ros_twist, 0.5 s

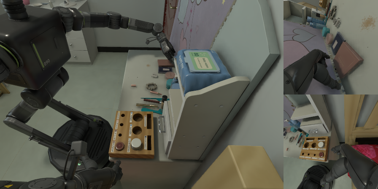R 446 -350 164, -41 67 -62, 87 7 -49, 96, tips 15 -12 123, 21 106 124, 4 106 125, -13 107 122, -28 104 102. L 625 477 47, 57 14 -81, -23 97 0, 66, tips 15 10 123, 15 -99 126, 6 -43 74, -10 -40 66, -21 -39 60. Base. Camera 608 -510 639, -14 69 -71, 98 20 0

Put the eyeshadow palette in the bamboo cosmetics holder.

right_twist: {linear: {x: 0.000, y: -0.001, z: 0.000}, angular: {x: 0.00, y: 0.00, z: 0.00}}
right_gripper: {position: 0.096}
right_thumb: {thumb_x: 0.000, thumb_y: 0.000, thumb_z: 0.000}
right_index: {index_x: 0.000, index_y: 0.000, index_z: 0.000}
right_middle: {middle_x: 0.000, middle_y: 0.000, middle_z: 0.000}
right_ring: {ring_x: 0.000, ring_y: 0.000, ring_z: 0.000}
right_little: {little_x: 0.000, little_y: 0.000, little_z: 0.000}
left_twist: {linear: {x: 0.000, y: 0.000, z: 0.000}, angular: {x: 0.00, y: -0.02, z: 0.00}}
left_gripper: {position: 0.066}
left_thumb: {thumb_x: 0.000, thumb_y: 0.000, thumb_z: 0.000}
left_index: {index_x: 0.000, index_y: 0.000, index_z: 0.000}
left_middle: {middle_x: 0.000, middle_y: 0.000, middle_z: 0.000}
left_ring: {ring_x: 0.000, ring_y: 0.000, ring_z: 0.000}
left_little: {little_x: 0.000, little_y: 0.000, little_z: 0.000}
cmd_vel: {linear: {x: 0.000, y: 0.000}, angular: {z: 0.000}}
